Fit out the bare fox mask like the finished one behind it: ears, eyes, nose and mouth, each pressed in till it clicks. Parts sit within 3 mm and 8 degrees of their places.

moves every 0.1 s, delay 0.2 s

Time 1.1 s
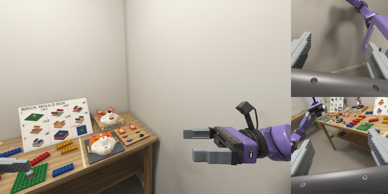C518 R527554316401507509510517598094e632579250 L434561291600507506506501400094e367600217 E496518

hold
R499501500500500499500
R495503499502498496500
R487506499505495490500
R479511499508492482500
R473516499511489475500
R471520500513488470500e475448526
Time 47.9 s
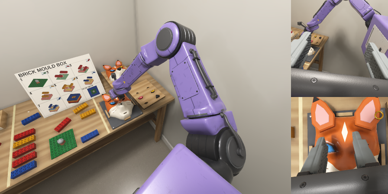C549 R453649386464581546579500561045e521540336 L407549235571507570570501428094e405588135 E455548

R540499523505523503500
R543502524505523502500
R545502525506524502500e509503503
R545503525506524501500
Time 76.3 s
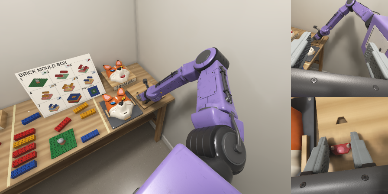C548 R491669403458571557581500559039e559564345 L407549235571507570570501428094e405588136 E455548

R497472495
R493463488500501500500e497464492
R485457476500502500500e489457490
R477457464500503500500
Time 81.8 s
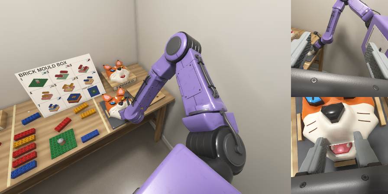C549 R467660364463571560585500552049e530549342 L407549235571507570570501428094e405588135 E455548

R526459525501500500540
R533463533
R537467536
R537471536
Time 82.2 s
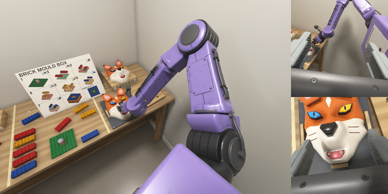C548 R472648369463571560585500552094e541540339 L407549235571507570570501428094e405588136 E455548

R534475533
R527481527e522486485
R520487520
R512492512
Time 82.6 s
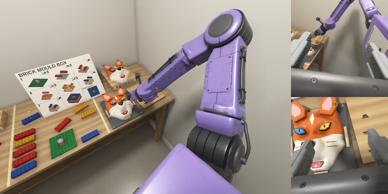C548 R484637380463570560585500552094e556534333 L407549235571507570570501428094e405588136 E455548

hold
R502499502
hold
hold
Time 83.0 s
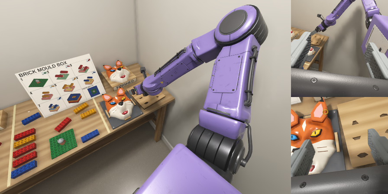C548 R489634385463570560585500552094e559532330 L407549235571507570570501428094e405588136 E455548

hold
hold
hold
hold
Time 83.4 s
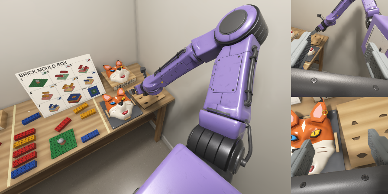C548 R489634385463570561585500552094e559531330 L407549235571507570570501428094e405588136 E455548

hold
hold
hold
hold
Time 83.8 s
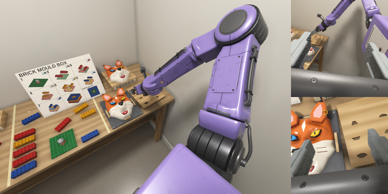C548 R489634385463570561585500552094e559531330 L407549235571507570570501428094e405588136 E455548

done
